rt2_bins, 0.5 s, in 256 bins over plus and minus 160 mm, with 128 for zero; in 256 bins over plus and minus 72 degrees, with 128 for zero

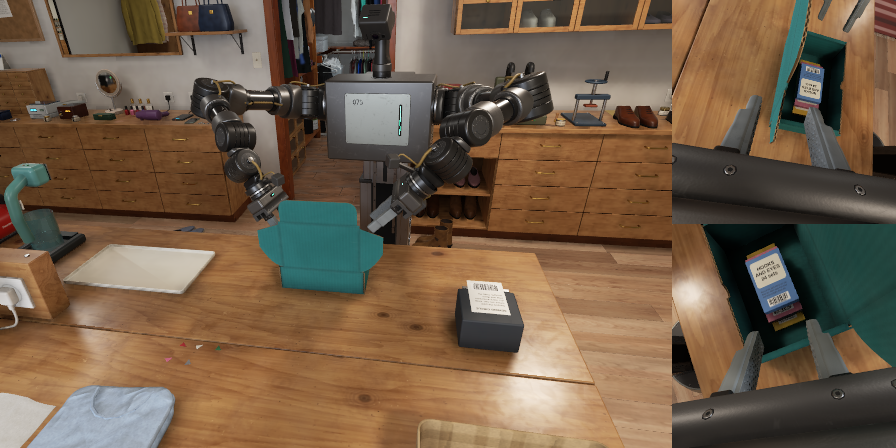R 600 -145 125, 5 56 -83, 100 -9 0, 44. L 659 94 213, 5 -71 -71, -99 -10 3, 44. Base. Camera 1479 243 638, -85 -25 -46, -27 96 -3

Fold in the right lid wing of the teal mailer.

0 167 71 150 142 126 105 153 129 97 96 128 127 127 154 128 128 128
